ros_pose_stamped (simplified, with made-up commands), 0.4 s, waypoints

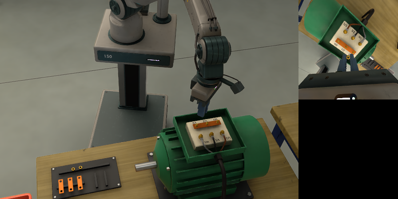R 622 313 329, 6 1 -100, 88 -47 5, 10. Camera 1323 197 1128, -67 -4 -74, -9 100 3
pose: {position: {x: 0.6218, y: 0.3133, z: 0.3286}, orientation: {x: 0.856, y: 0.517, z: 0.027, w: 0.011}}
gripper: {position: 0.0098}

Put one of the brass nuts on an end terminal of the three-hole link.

pose: {position: {x: 0.6170, y: 0.3647, z: 0.3055}, orientation: {x: 0.849, y: 0.528, z: -0.005, w: 0.011}}
gripper: {position: 0.0003}
